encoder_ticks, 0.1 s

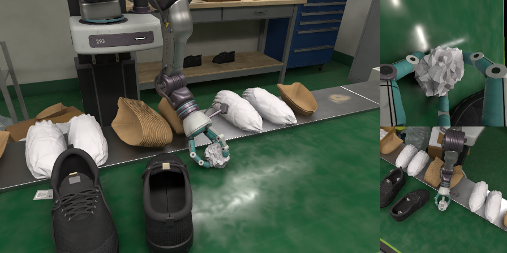R joints -25 83 107 -57 61, 480 194 792, 68 31 -67, 66 -66 36, 52, tips 0 -35 123, 28 16 123, -27 15 123. Torso joints 715. Camera 1000 -94 1230, -80 33 -51, 37 93 1
1768,2989,3260,1396,2739,52,0,-35,123,28,16,123,-27,15,123,715

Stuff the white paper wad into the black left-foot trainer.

1768,2973,3276,1396,2738,36,0,-32,122,22,12,122,-22,13,122,715
